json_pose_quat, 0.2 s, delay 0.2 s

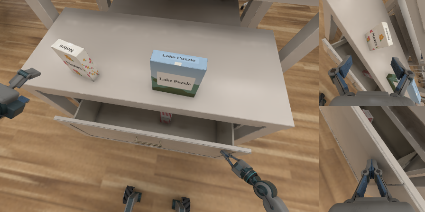R 552 -308 313, 64 55 -53, 76 -49 42, 0. L 570 437 739, 78 19 -60, 60 -52 61, 96. Base. Camera 402 11 1112, 41 7 -91, 17 -98 0
{"right": {"position": [0.552, -0.308, 0.313], "rotation": [0.045, -0.714, -0.505, -0.484], "gripper": 0.000}, "left": {"position": [0.570, 0.437, 0.739], "rotation": [0.138, 0.763, 0.469, 0.423], "gripper": 0.096}, "base": [0.000, 0.000, 0.000]}

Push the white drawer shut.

{"right": {"position": [0.634, -0.308, 0.313], "rotation": [0.033, -0.721, -0.480, -0.499]}, "left": {"position": [0.570, 0.437, 0.738]}}
